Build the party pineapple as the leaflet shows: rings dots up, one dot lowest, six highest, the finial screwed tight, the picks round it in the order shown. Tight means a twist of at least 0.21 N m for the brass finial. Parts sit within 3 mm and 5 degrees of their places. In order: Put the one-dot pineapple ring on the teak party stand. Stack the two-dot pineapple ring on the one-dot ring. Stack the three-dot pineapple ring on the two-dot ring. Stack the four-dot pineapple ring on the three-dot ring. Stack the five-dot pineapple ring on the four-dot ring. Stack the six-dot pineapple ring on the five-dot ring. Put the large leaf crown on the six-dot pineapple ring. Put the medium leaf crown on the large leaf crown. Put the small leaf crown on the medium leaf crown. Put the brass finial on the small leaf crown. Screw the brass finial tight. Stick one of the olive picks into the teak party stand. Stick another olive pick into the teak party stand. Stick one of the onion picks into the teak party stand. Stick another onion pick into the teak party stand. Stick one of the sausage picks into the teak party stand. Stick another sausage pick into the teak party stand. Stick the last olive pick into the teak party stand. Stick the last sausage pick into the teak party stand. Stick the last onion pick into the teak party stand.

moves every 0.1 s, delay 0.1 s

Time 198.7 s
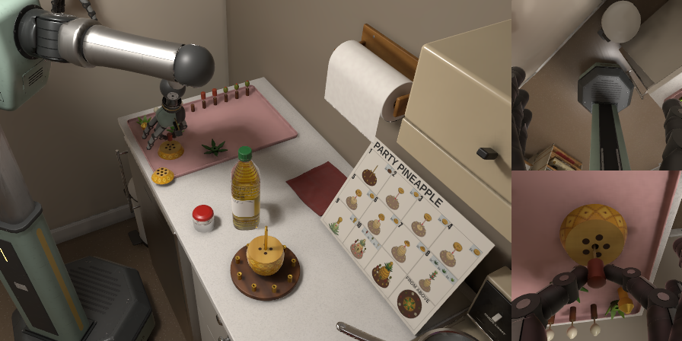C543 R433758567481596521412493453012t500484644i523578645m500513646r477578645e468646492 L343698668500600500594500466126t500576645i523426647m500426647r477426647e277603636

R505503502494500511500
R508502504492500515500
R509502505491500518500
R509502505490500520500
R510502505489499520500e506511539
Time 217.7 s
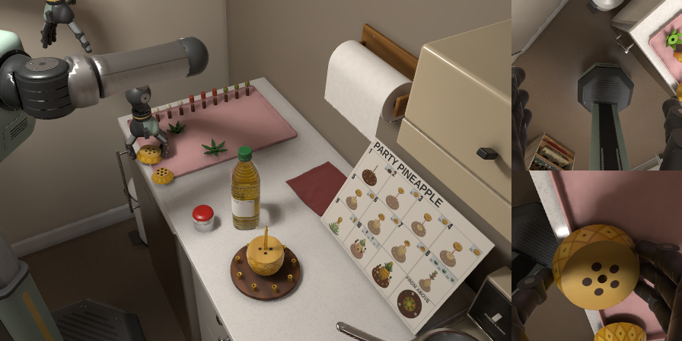C543 R415769559500600500595500532081t500449645i523543647m500548647r477543647e462656518 L351698612500600500594500466126t500576645i523426647m500426647r477426647e286602581

Rt500503500m500498500
Rt500505500i500503500r500503500
Rt500509500i500496500m500494500r500496500
Rt500507500m500493500
hold
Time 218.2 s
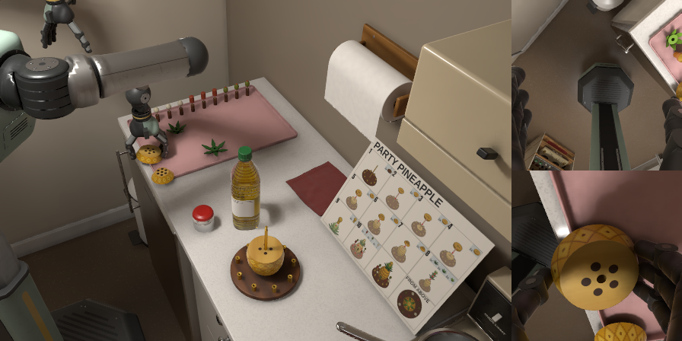C543 R415769559500600500595500532081t500449645i523542647m500547647r477542647e462656518 L351698612500600500594500466126t500576645i523426647m500426647r477426647e286602581

Ri500496500m500492500
Rt500506500
R499493499r500497499
R498482499
R502475492501501499500
R510473478502504499500
R516478465503506499500
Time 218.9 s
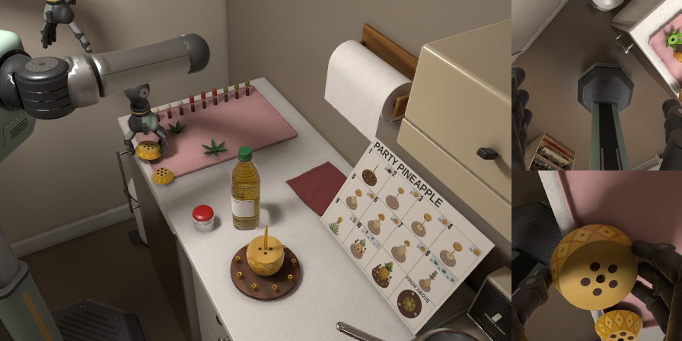C543 R415763558500600500595500531080t500448645i523541647m500546647r477541647e464652517 L351698613500600500594500466126t500576645i523426647m500426647r477426647e286602581

R521485457503508498500
R524490453502510498500
R525492454501512498500
R526492455499515499500
R527492456498518499500e512494452
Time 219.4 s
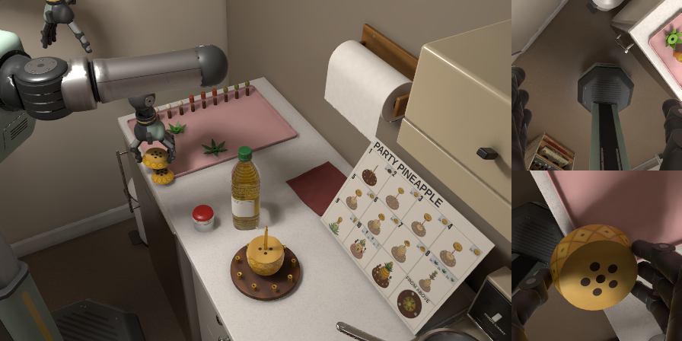C543 R426755538503600504598496518080t500448645i523541647m500546647r477541646e476648493 L351698612500600500594500466126t500576645i523426647m500426647r477426647e286602581

R528492457497520499500
R528493457496521500500
R527494457496520500500
R528494455497517500500
R526495455498512499500
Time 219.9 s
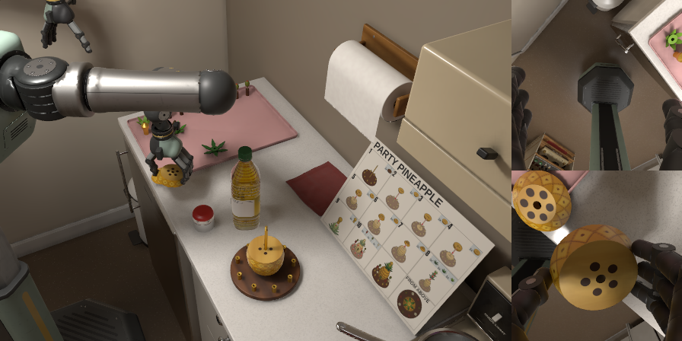C543 R443751512505600498598495478080t500448645i523541647m500546647r477541646e481647463 L351698612500600500594500466126t500576645i523426647m500426647r477426647e286602581

R524496454499509498500
R523497454500507498500
R522497454500504498500e477498441
R523496454500503497500e474492444
R524495452500504496500e470487447
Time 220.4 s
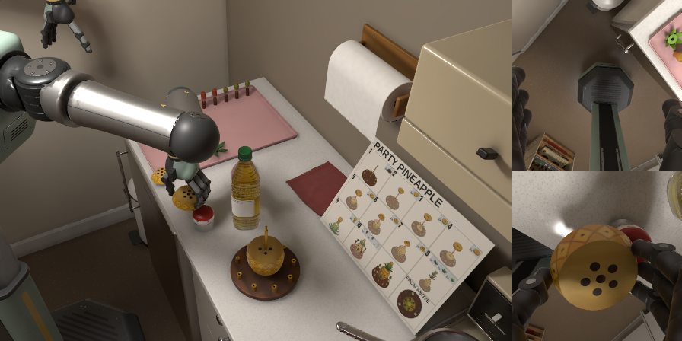C543 R457750488506600496593493463080t500448645i523541647m500546647r477541646e472648427 L351698612500600500594500466126t500576645i523426647m500426647r477426647e286603581

R525491454501506496500e468484453
R526487457500509496500e468485461
R527483459500512497500e471483470
R528479464500516497500e478478481
R530474466498520497500i500498499r500499500e486472491
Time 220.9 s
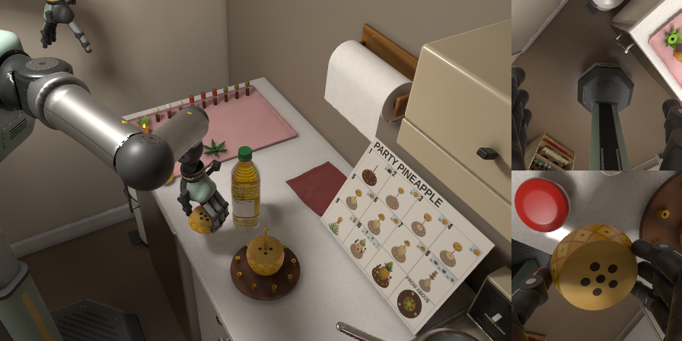C543 R472744464512599495586487450080t500448645i523541647m500546647r477541646e454639403 L351698612500600500594500466126t500576645i523426647m500426647r477426647e286602581

R531468471498524497500e493463501
R530466475498526497500e497461507
R530463478498528498500e501461514
R530464480498529498500e503463517
R529467481498528498500e504467519
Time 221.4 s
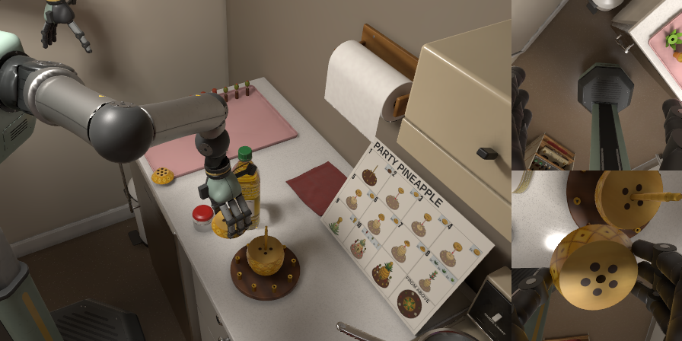C543 R489727448512598486554482418080t500448645i523541646m500546647r477541647e449620402 L351698612500600500594500466126t500576645i523426647m500426647r477426647e286603581

R523479485498522498500e506481515
R513499491499512498500e508498510
R504510496499505499500
hold
R499501499
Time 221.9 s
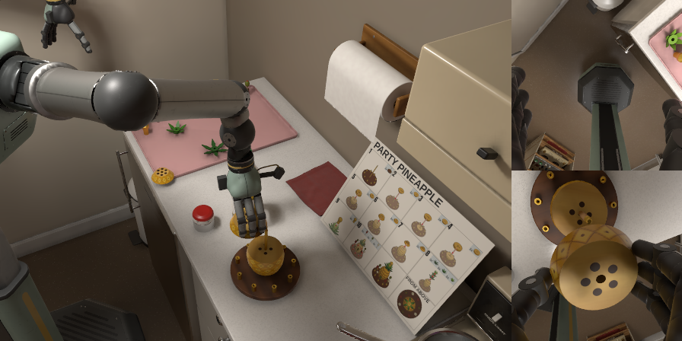C543 R500721442509598480524478405080t500448645i523541646m500546647r477541647e452612409 L351698612500600500594500466126t500576645i523426647m500426647r477426647e286603581

R498499499
hold
hold
R501499500
R503500500
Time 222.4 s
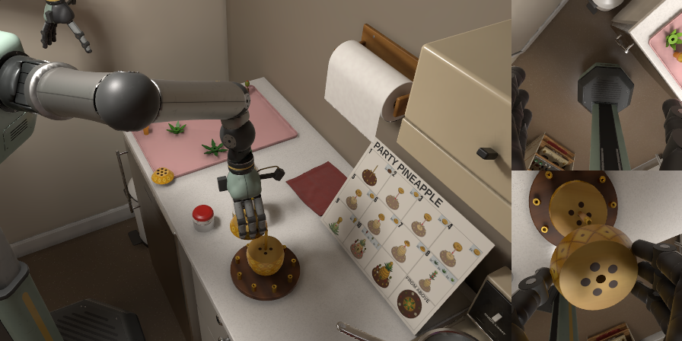C543 R500722442509597480524478406080t500448645i523541646m500546647r477541647e452612409 L351698612500600500594500466126t500576645i523426647m500426647r477426647e286603581

R506501501
R509501502
R512500503
R513500504
R513500504
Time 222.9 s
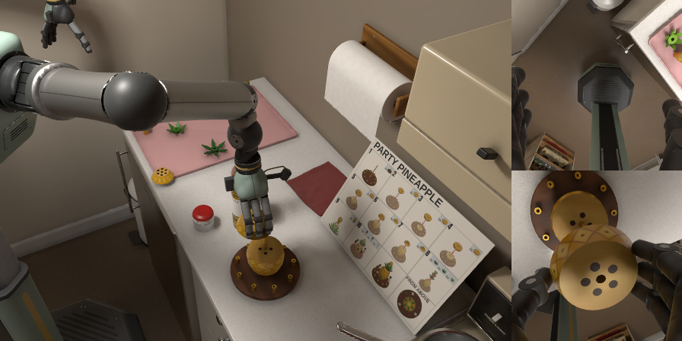C543 R504723443509597480524478406080t500448645i523541646m500546647r477541647e455614411 L351698612500600500594500466126t500576645i523426647m500426647r477426647e286603581

R510501503
R507500501
R504500501
R501500500
R499501499
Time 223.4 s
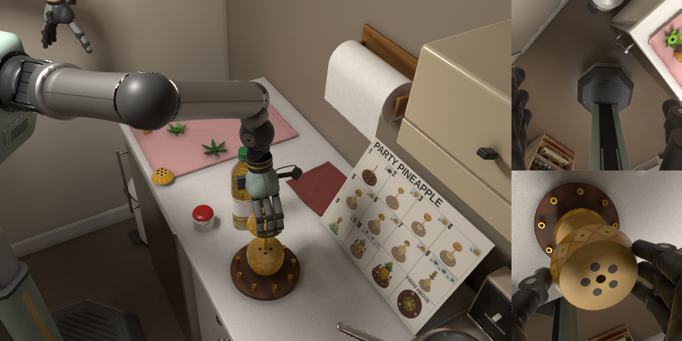C543 R510724445509597479524478406080t500448645i523541646m500546647r477541647e458616414 L351698612500600500594500466126t500576645i523426647m500426647r477426647e286603581

R499504499
R499508500
R498510499
R498510499
R499508500
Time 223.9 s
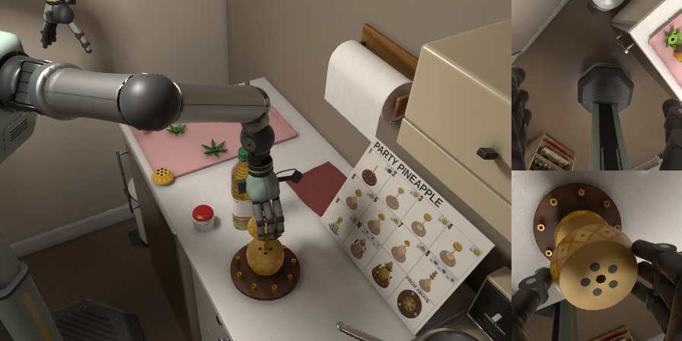C543 R510727445509597479524478406080t500448645i523541646m500546647r477541647e460617415 L351698612500600500594500466126t500576645i523426647m500426647r477426647e286603581

R499507499
R498511499
R498518499
R498525500e509515505
R499530500
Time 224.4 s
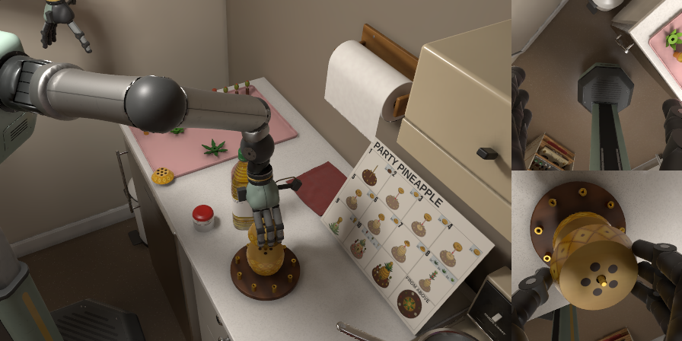C543 R510734445509597479524478406080t500448645i523541646m500546647r477541646e462620417 L351698612500600500594500466126t500576645i523426647m500426647r477426647e286603581

R499525500
R498517499
R498507499
hold
hold
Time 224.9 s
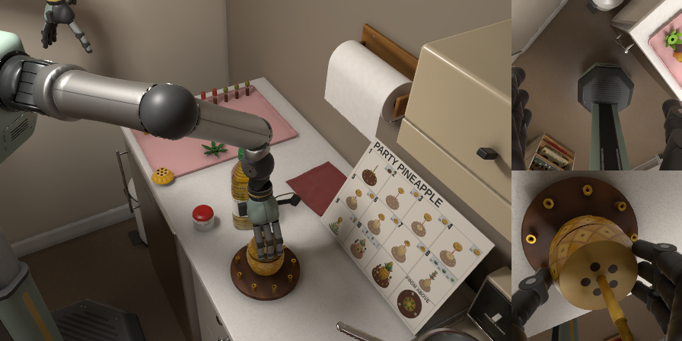C543 R510746445509597479524478406080t500448645i523541646m500546647r477541647e466625419 L351698612500600500594500466126t500576645i523426647m500426647r477426647e286603581

R499499500
Rt500505500i500498500m500495499
Rt500502500i500499500m500498500r500499500
Rt500499500i500501500m500501500r500501500
hold
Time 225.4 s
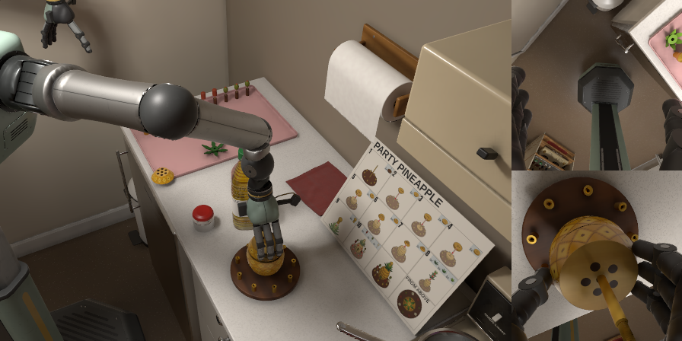C543 R510746445509597479524478406081t500448645i523541646m500547647r477541647e466625419 L351698612500600500594500466126t500576645i523426647m500426647r477426647e286603581

Rt500499500i500501500m500501500r500501500
Rt500499500i500502500m500501500r500502500
Rt500496500i500504500m500503500r500504500
Rt500494500i500509500m500507500r500509500
Rt500492500i500513500m500510500r500514500
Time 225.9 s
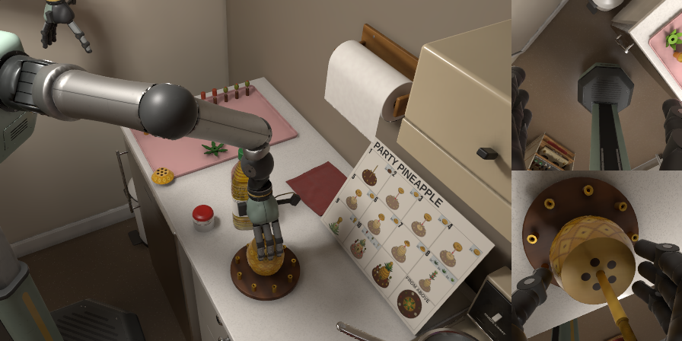C543 R510746445509597480524478406086t500445645i523544646m500549647r477544647e466625419 L351698612500600500594500466126t500576645i523426647m500426647r477426647e286603581

Rt500490500i500514500m500511500r500514500
Rt500494500r500510500
Rt500498500m500503500
Rt500501500
hold
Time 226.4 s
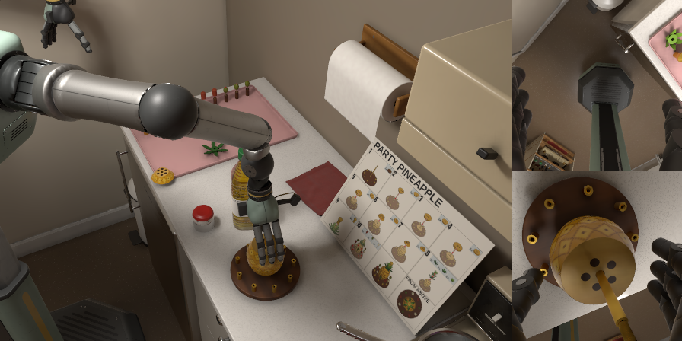C543 R510746445509597480524478406105t500438645i523559647m500560647r477560647e466625419 L351698612500600500594500466126t500576645i523426647m500426647r477426647e286603581

R498497500
R494489502
R490479506
R484469510
R478463514
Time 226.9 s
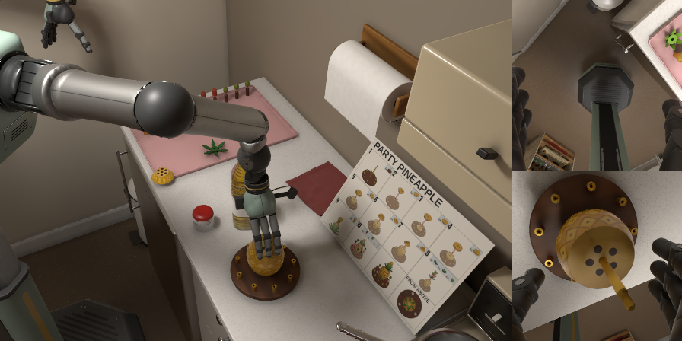C543 R508740447509597480524478406104t500438645i523560646m500560647r477560647e464623418 L351698612500600500594500466126t500576645i523426647m500426647r477426647e286603581

R476462515e491491492
R477464515e492488496
R482472512e495484503
R487481508e497483506
R494490504e500490506
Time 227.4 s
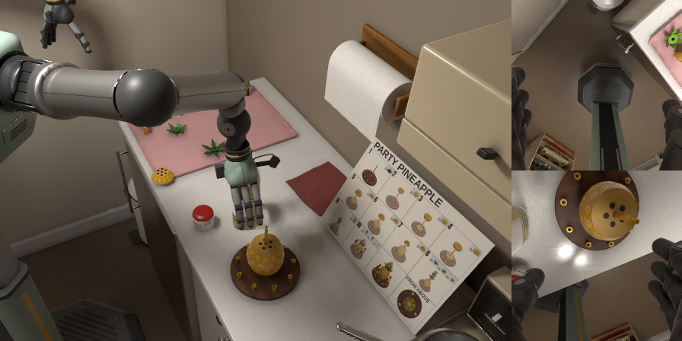C543 R497722455509597480524478406104t500438645i523560646m500560647r477560647e459615415 L351698612500600500594500466126t500576645i523426647m500426647r477426647e286603581

hold
hold
R498500498500500500500
Ri500501500
Rt500498500i500507499m500502500r500507499
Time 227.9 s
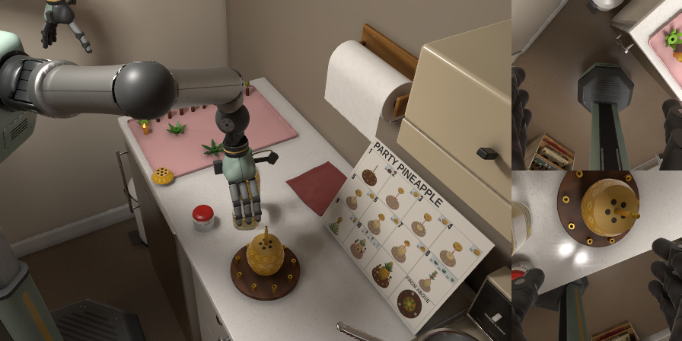C543 R496721455509597479524478406104t500438645i523560646m500560647r477560647e458612416 L351698612500600500594500466126t500576645i523426647m500426647r477426647e286603581

Rt500493501i500521496m500506500r500519496
Rt500490501i500534489m500511500r500533489
Rt500491500i500532486m500511499r500532486
Rr500521488
Rt500495499i500510492m500503500r500511492
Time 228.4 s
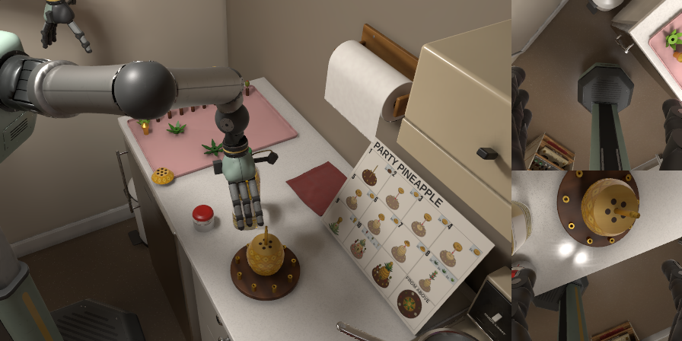C543 R496721455509597479524478406126t500428646i523596635m500572647r477595636e458612416 L351698612500600500594500466126t500576645i523426647m500426647r477426647e286603581

Rr500506495
Ri500503497
R497500500500499501500t500502500m500498500
R490505502501496504500t500506500m500494500
R481512504503492508500t500509500m500491500
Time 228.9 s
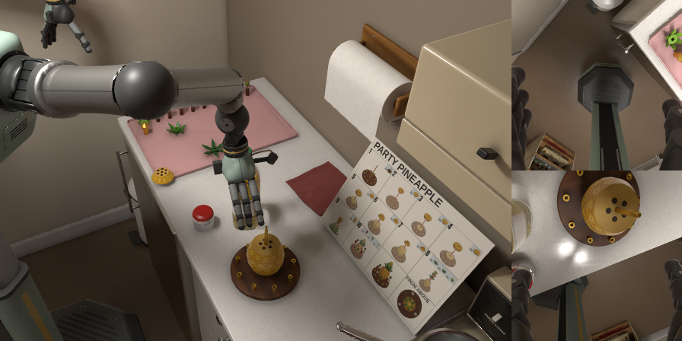C543 R496722456508598480526478406126t500426645i523602629m500573647r477602629e458612416 L351698612500600500594500466126t500576645i523426647m500426647r477426647e286603581

R470521504504486509500t500510500m500490500
R463527504505481507500t500510500m500490500
R460531504505477502500t500508500m500490500
R460532506506475498500t500506499m500490499
R463531515506474500500t500506499m500496499e507513501
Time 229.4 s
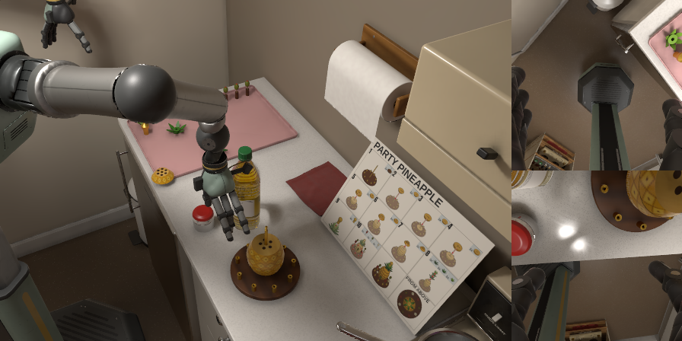C543 R479736458503599488557489419100t500440646i523602629m500557647r477603629e458613415 L351698612500600500594500466126t500576645i523426647m500426647r477426647e286603581

R468528525506474503500t500506500m500496500
R472522534504479503500t500499500m500495500
R475515539502485503500t500506501i500496503m500481500r500496503
R475509543502488503500t500499500i500501500m500499500r500500499
R473506544501490502500t500503499i500501499r500501499
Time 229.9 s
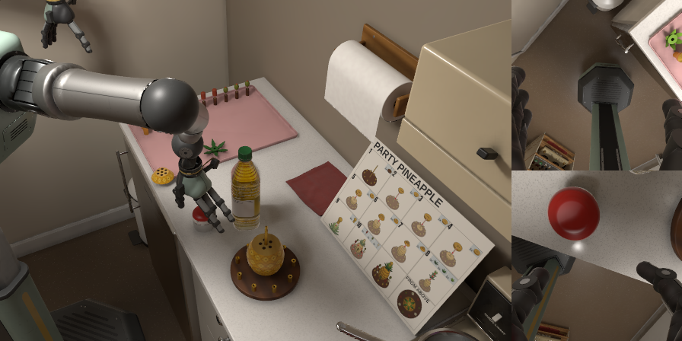C543 R463748475501600497584497446081t500445646i523601631m500543647r477600631e466624421 L351698612500600500594500466126t500576645i523426647m500426647r477426647e286603581

R474504543501493500500t500503499m500508500
R474503543501494500500
R474502544501494500500
R474502545500494500500
R475502544500495500500
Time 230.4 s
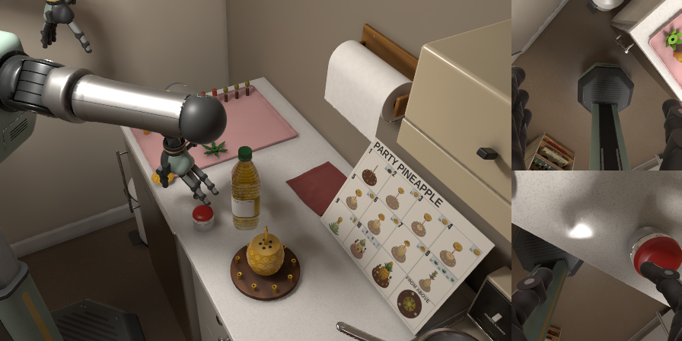C543 R449751500500600499591500458085t500448645i523602629m500550647r477603629e477644439 L351698612500600500594500466126t500576645i523426647m500426647r477426647e286603581

R474502546501495500500
R474502545501495500500e501531555
R473503544500495500500e499521559
R475504542500495499500e497511558
R478508536501496499500e494505551
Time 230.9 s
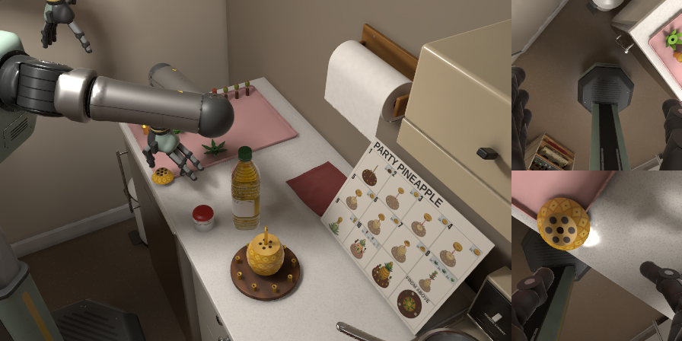C543 R437752522499600499594500466084t500448645i523602629m500550647r477603629e479662467 L351698612500600500594500466126t500576645i523426647m500426647r477426647e286602581

R486514522501497500500e495501533
R494516508e497500516
R499510500e498500506
hold
R499500498
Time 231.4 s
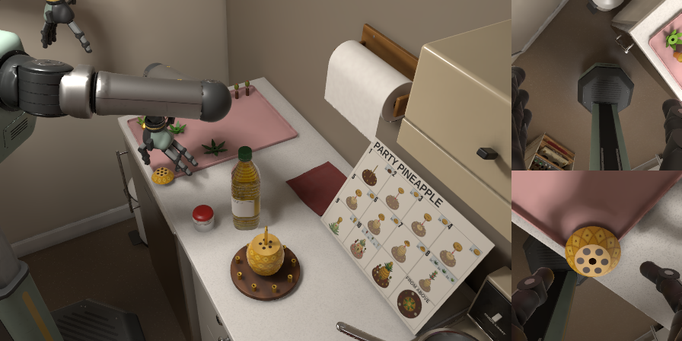C543 R431759533500600500596500470084t500448645i523602629m500550647r477603629e477663482 L351698612500600500594500466126t500576645i523426647m500426647r477426647e286602581

hold
R498500500
R497506501
R497514500
R497519500
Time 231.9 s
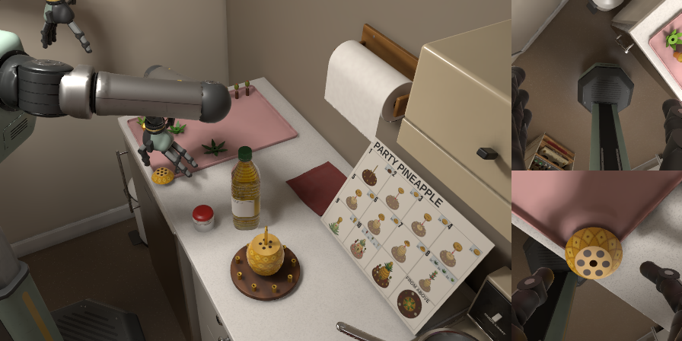C543 R430761533500600500596500470084t500448645i523602629m500550647r477603629e477664482 L351698612500600500594500466126t500576645i523426647m500426647r477426647e286602581

R497520499
R498517499
R499512499
R499505500
hold
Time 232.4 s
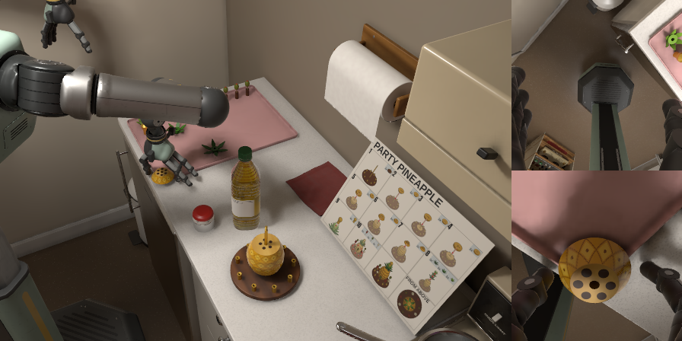C543 R430770533500600500596500470084t500448645i523602629m500550647r477603629e476668483 L351698612500600500594500466126t500576645i523426647m500426647r477426647e286602581

hold
R499499499
Rt500503500m500498500
Rt500507500m500495500
Rt500510500m500492500
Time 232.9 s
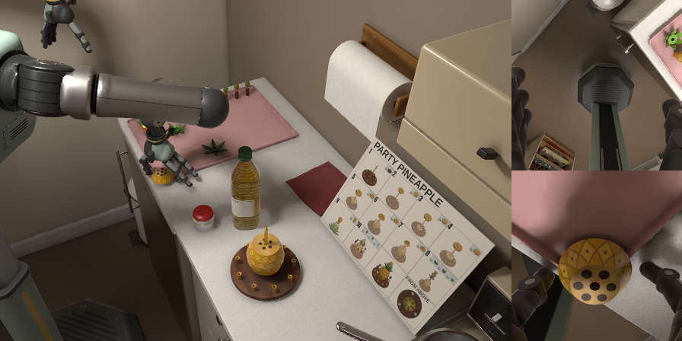C543 R430770533500600500595500470082t500449645i523602629m500549647r477603629e476668483 L351698612500600500594500466126t500576645i523426647m500426647r477426647e286602581

Rt500510500m500490500
Rt500508500m500489500
Rt500506500m500488500
Rt500496500i500499501m500496499r500499501
Rt500498500i500496503m500495499r500495505
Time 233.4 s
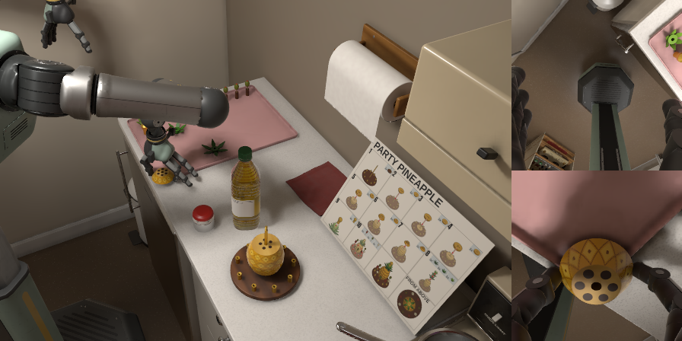C543 R430770533500600500595500470066t500457645i523602629m500540647r477603629e476668483 L351698612500600500594500466126t500576645i523426647m500426647r477426647e286602581

Ri500495505r500494505
Rt500506500i500494505m500493500r500494505
Ri500494505r500494505
Ri500494505r500494505
Ri500493505r500495503
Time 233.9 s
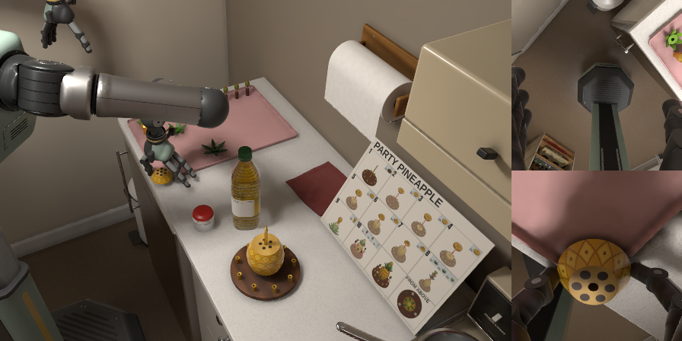C543 R430770533499600500595501470066t500455645i523595635m500539647r477595635e476668483 L351698612500600500594500466126t500576645i523426647m500426647r477426647e286602581

R499498499t500505500i500496503r500499500
R499488499i500499500
R500477498500501499500i500499500
R506469488500505499500
R513467476500510500500i500496502
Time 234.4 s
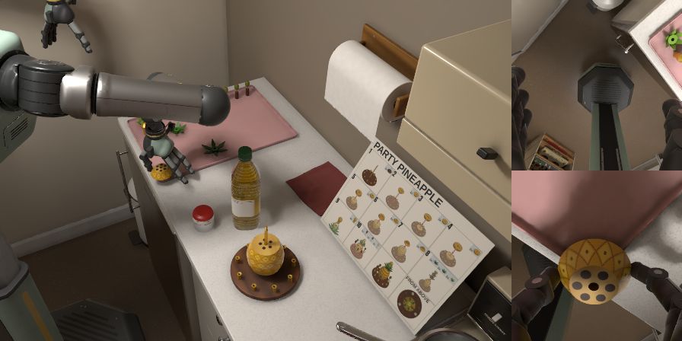C543 R430764532500600500595500469066t500455645i523590638m500539647r477589640e476666482 L351698612500600500594500466126t500576645i523426647m500426647r477426647e286602581

R519470465500514500500
R522476460500515500500
R524477459500516500500
R524477459499517500500
R524478459499517500500
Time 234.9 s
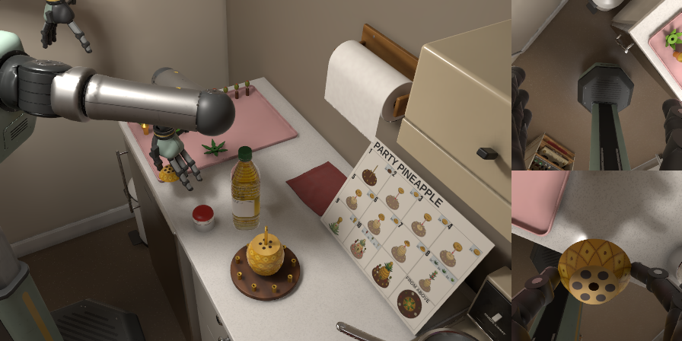C543 R443749513500600500583500444066t500455645i523587640m500539647r477589640e480654458 L351698612500600500594500466126t500576645i523426647m500426647r477426647e286602581

R524477459500517500500
R523477459500517500500
R523478459500516500500e478477447
R525478460500516500500e474479451
R526478459500517500500e470476454
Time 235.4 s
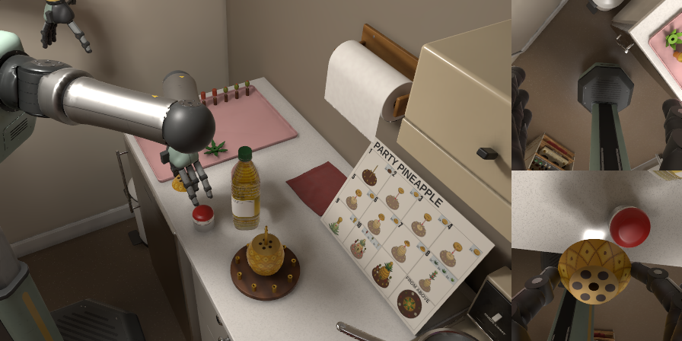C543 R456737491501600500561500421066t500455645i523587640m500539647r477589640e472640427 L351698612500600500594500466126t500576645i523426647m500426647r477426647e286602581

R527479459499517500500e470474461
R527479460499517500500e470469468
R529480462500517500500
R531481462500518500500
R532483463500518500500
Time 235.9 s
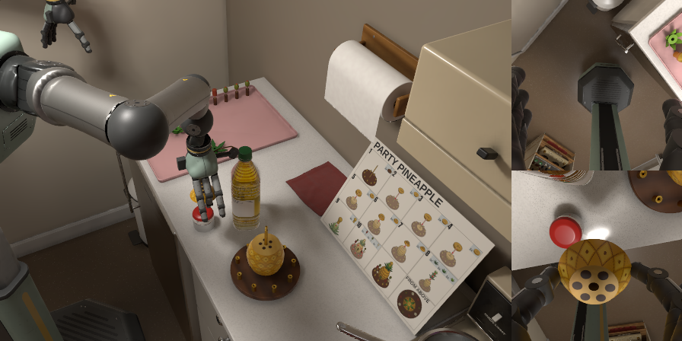C543 R473726469500600500532500405066t500455645i523587640m500539647r477589640e455625406 L351698612500600500594500466126t500576645i523426647m500426647r477426647e286603581

R534485464499517500500e484479492
R538487465499518500500e491481499
R540489469500518499500e497492501
R539494471500517499500e502500502
R535499474500515500500
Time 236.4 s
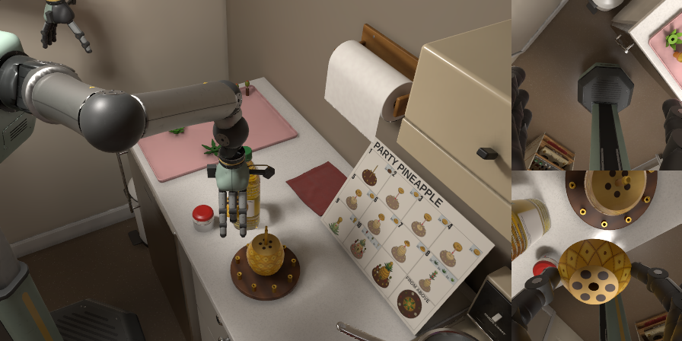C543 R491720453500600500502500400066t500455645i523587640m500539647r477589640e447617402 L351698612500600500594500466126t500576645i523426647m500426647r477426647e286603581

R522508483500510500500
R509514492499504499500
R501510498
hold
hold
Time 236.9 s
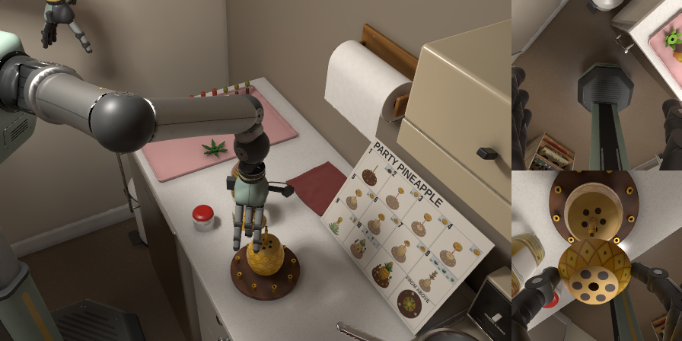C543 R502724445500600499487499401066t500455645i523587640m500539647r477589640e450619403 L351698612500600500594500466126t500576645i523426647m500426647r477426647e286603581

R498499499
hold
R501500499501500500500
R503500499
R505500499
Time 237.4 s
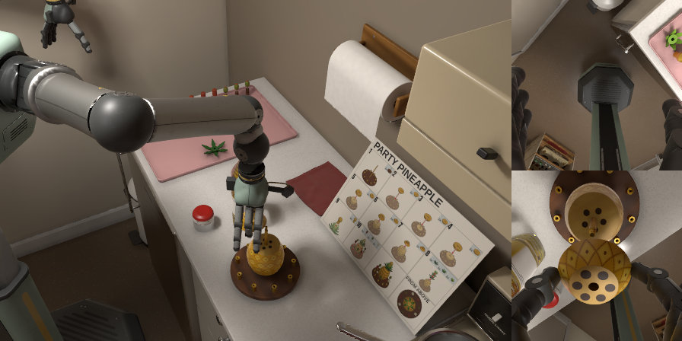C543 R503724445500600499487500401066t500455645i523587640m500539647r477589640e450619403 L351698612500600500594500466126t500576645i523426647m500426647r477426647e286603581

R508500498501500500500
R510500498
R510500497502500500500
R510500497
R509500497501500500500
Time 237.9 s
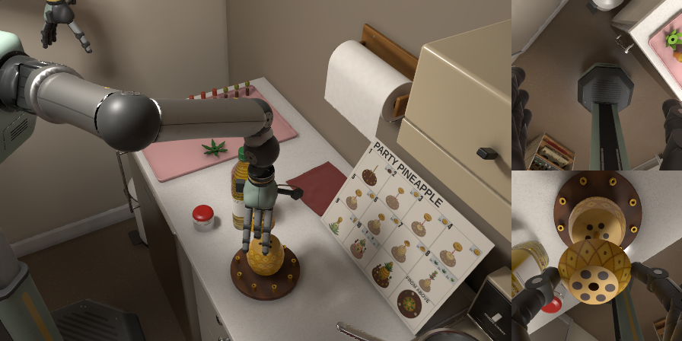C543 R508725444500600502487502401066t500455645i523587640m500539647r477589640e452620405 L351698612500600500594500466126t500576645i523426647m500426647r477426647e286603581

R506500498
R503500499
R501499499
R499500499
R498504499501500500500
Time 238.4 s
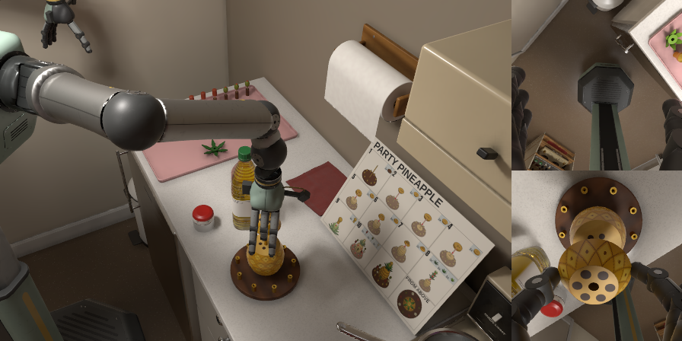C543 R511726444500600502487502401066t500455645i523587640m500539647r477589640e454620406 L351698612500600500594500466126t500576645i523426647m500426647r477426647e286603581

R498508500
R499509500e504508501
R499508499
R499507499
R499506499
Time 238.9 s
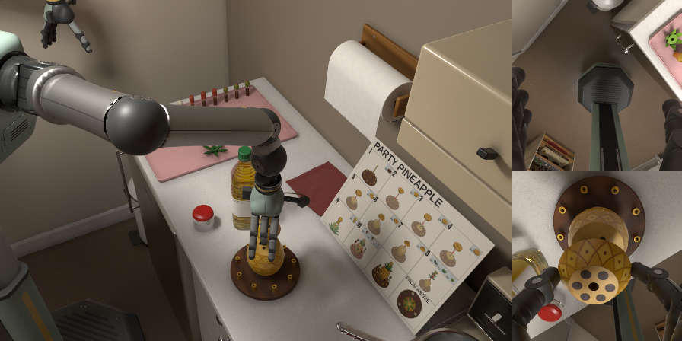C543 R511730444499600503487503401066t500455645i523587640m500539647r477589640e455623406 L351698612500600500594500466126t500576645i523426647m500426647r477426647e286603581

R498508500
R498511500t500505500m500492499
R499519499t500505500m500493499
R499524498t500506499m500494499
R499521499t500506499m500495499
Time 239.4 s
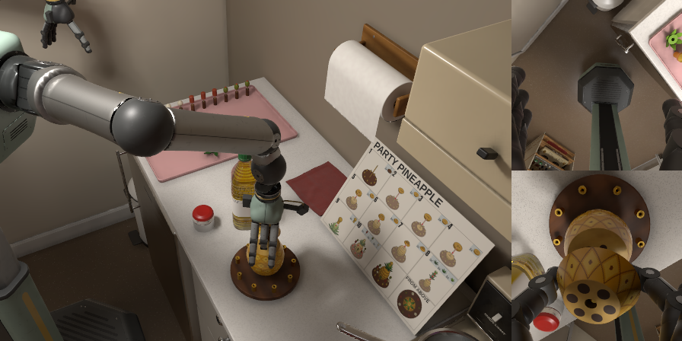C543 R511738444499600503487503401051t500460645i523587640m500529646r477589640e457625408 L351698612500600500594500466126t500576645i523426647m500426647r477426647e286603581

R499512499t500506500m500495500
R498504499t500505500m500496500
Rm500496501
hold
Rm500497500
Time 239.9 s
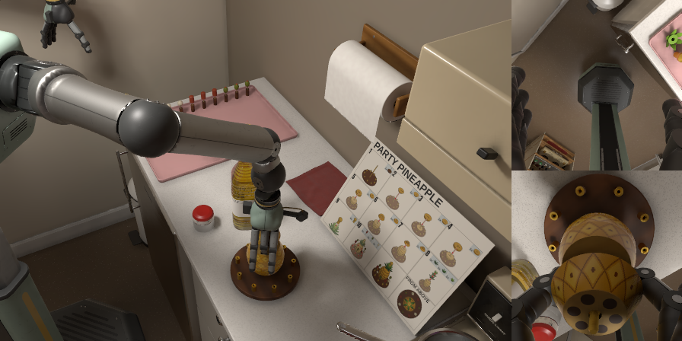C543 R511743444500600502487502401043t500464645i523587640m500525645r477589640e459627409 L351698612500600500594500466126t500576645i523426647m500426647r477426647e286603581

R499500499500500500500
hold
Rt500505499m500497500
Rm500497500
hold
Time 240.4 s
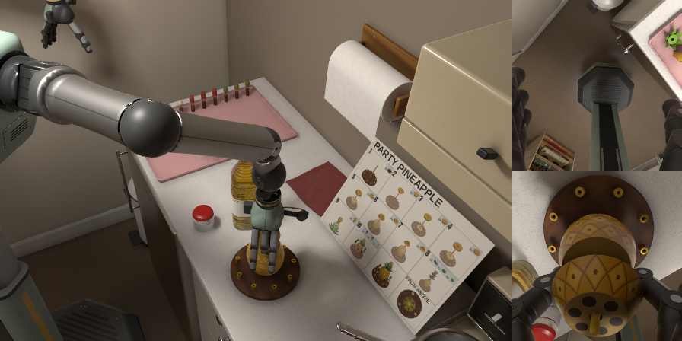C543 R511743444500600502487502401040t500465644i523587640m500523645r477589640e459627410 L351698612500600500594500466126t500576645i523426647m500426647r477426647e286603581

Rt500504500
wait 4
Rt500503500m500499500r500503498
Rt500501500r500501499
Rt500499500m500501500r500501500
hold
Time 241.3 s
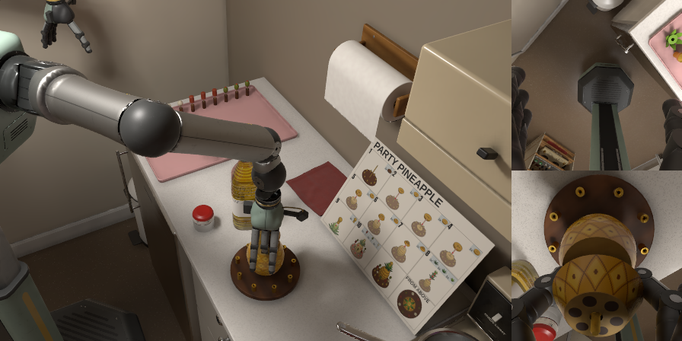C543 R511743444500600502487502401039t500465645i523587640m500522645r477588641e459627410 L351698612500600500594500466126t500576645i523426647m500426647r477426647e286603581

Rt500499500m500502500
Rt500499500r500501500
Rt500497500m500506501
Rt500493500i500506497m500514502r500505497
R499499499t500488500i500510494m500522502r500506495
